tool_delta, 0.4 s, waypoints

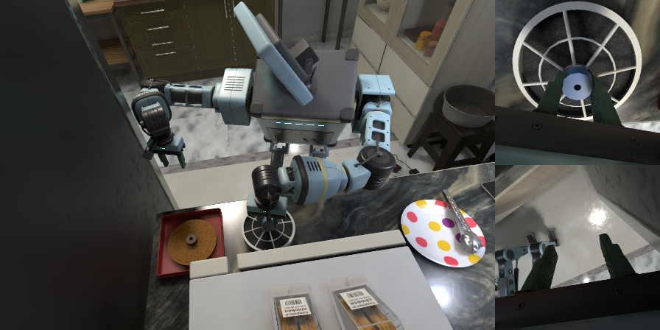R -327 741 671, 0 100 0, -98 0 18, 56. L 0 785 439, -1 100 0, -98 -1 19, 34. Base. Camera 1703, -6 75 66, 100 8 0

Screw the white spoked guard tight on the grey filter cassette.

R500500500500500500501 L499501502501499596466
